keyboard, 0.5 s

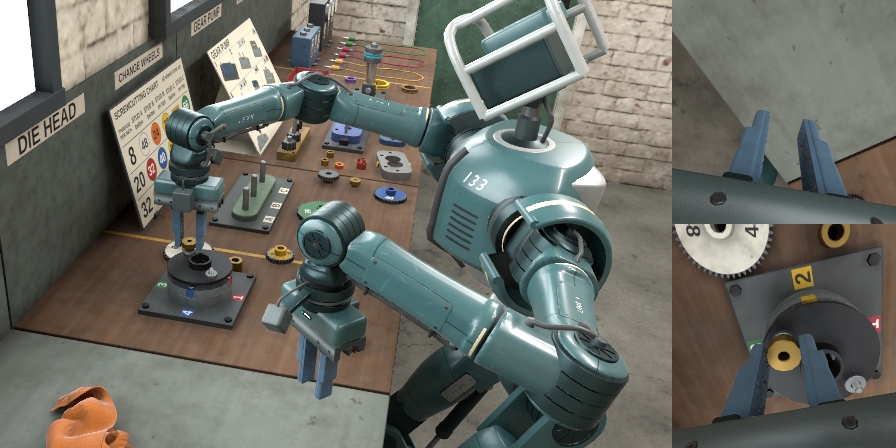R -199 665 1157, 0 100 -1, 99 0 -14, 26. L 30 608 734, -1 100 -1, -62 0 79, 25. Base. Camera 760, 4 47 88, 100 -9 0

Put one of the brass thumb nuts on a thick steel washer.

R> e57 x26
